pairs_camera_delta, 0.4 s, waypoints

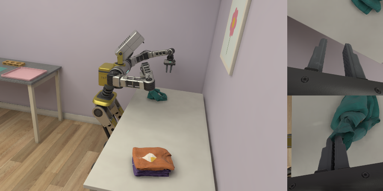R 36 -126 2102, 10 59 80, 99 -13 -3, 2. L 255 -248 2361, -8 91 41, -99 -3 -13, 29. Base. Camera 1735, 8 -91 -41

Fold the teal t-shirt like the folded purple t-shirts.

R: position x=-6 y=-33 z=-19 rotation rx=+3.1 ry=+1.0 rz=-1.3 grip=+3 | L: position x=+0 y=+0 z=+0 rotation rx=+0.0 ry=-0.1 rz=-0.1 | base forward=+0 left=+0 turn_left=+0.0
